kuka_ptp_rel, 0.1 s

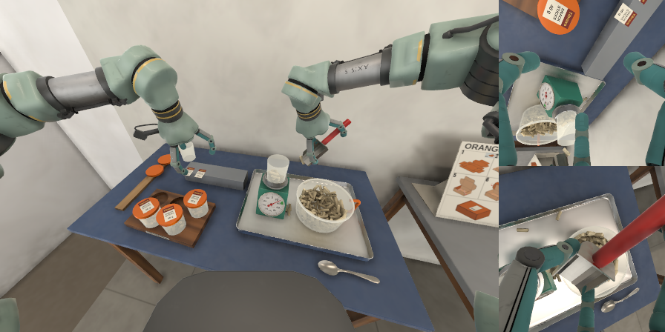R joints 127 20 -128 93 -117 100 1, 588 -229 1068, 32 -46 -83, -85 -52 -4, 89, tips 0 -11 147, 68 41 144, -54 42 145. L joints 112 40 -92 107 -117 106 79, 516 170 1069, 26 -6 -96, 69 71 14, 97, tips 0 56 147, 49 -28 147, -49 -28 147. Torso joints 325. Base. Head 0 40. Camera 112 0 1369, 76 0 -65, 0 -100 0

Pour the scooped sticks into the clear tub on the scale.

R: PTP_REL {A1 -0.69, A2 3.38, A3 -0.85, A4 2.19, A5 -1.31, A6 -1.76, A7 0.72}
R: GRIP(74.1)
L: GRIP(97.4)
